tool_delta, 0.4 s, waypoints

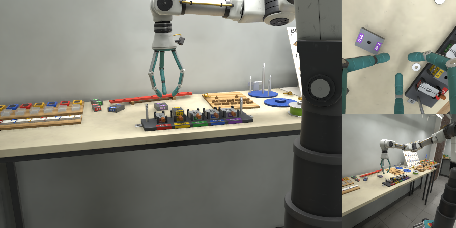R -25 267 1228, 1 100 -3, 21 -3 -98, 38, tips 0 -26 200, 22 12 200, -22 13 200. Base. Camera 342, -1 27 96, 100 3 0

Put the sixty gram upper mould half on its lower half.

R491424506503499499499t500501500i500500500m500500500 B500500500
